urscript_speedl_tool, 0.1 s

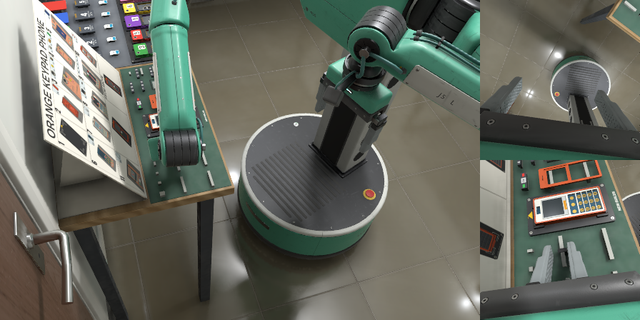R -109 874 682, -19 74 64, 96 -1 29, 22. L 239 642 560, 0 100 0, -61 0 79, 110. Base. Camera 893, 6 81 59, 100 -7 0

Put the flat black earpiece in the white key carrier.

speedl(in_tool([-0.009, 0.017, 0.004, 0.00, 0.00, 0.00]), a=5) # right
rq_move(203) # right
speedl(in_tool([0.000, 0.000, 0.000, 0.00, 0.00, 0.00]), a=5) # left
rq_move(0) # left
set_base([0.000, 0.000, 0.00])
